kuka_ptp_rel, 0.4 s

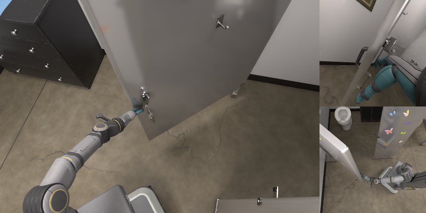R joints -97 35 -38 108 112 -19 -43, 370 425 881, 20 33 -92, 98 -2 20, 81, tips 13 -10 103, 18 85 106, 3 90 105. Torso joints 500. Camera 359 2 1814, 14 38 -91, 86 -50 -8

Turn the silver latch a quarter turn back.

PTP_REL {A1 4.68, A2 3.16, A3 0.75, A4 -3.58, A5 -0.90, A6 2.67, A7 -0.52}
SET_index({index_x 0.0, index_y 2.6, index_z -1.5})
